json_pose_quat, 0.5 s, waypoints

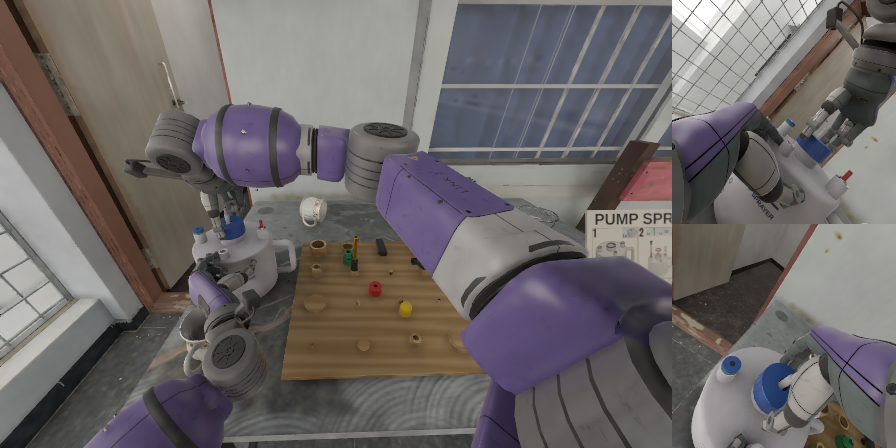R 664 -238 179, 0 -1 -100, 70 -71 0, 70, tips 15 4 124, 24 89 125, 6 89 125, -10 40 65. L 594 -201 132, 61 -78 -13, -79 -58 -20, 41, tips 15 -8 125, 15 -86 125, 6 -44 75, -10 -40 66. Base. Head -48 31. Camera 182 -67 443, 58 -64 -51, -74 -67 0
{"right": {"position": [0.664, -0.238, 0.179], "rotation": [0.003, 0.926, 0.378, -0.003], "gripper": 0.070, "thumb": [0.015, 0.004, 0.124], "index": [0.024, 0.089, 0.125], "middle": [0.006, 0.089, 0.125], "ring": [-0.010, 0.040, 0.065]}, "left": {"position": [0.594, -0.201, 0.132], "rotation": [0.230, 0.638, -0.397, 0.618], "gripper": 0.041, "thumb": [0.015, -0.008, 0.125], "index": [0.015, -0.086, 0.125], "middle": [0.006, -0.044, 0.075], "ring": [-0.010, -0.040, 0.066]}, "base": [0.000, 0.000, 0.000], "head": [-0.838, 0.535]}

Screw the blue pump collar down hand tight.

{"right": {"position": [0.665, -0.238, 0.178], "rotation": [-0.002, 0.609, 0.793, -0.001]}, "left": {"position": [0.594, -0.201, 0.130], "rotation": [0.233, 0.640, -0.395, 0.616], "gripper": 0.040, "index": [0.013, -0.083, 0.125]}, "head": [-0.836, 0.535]}
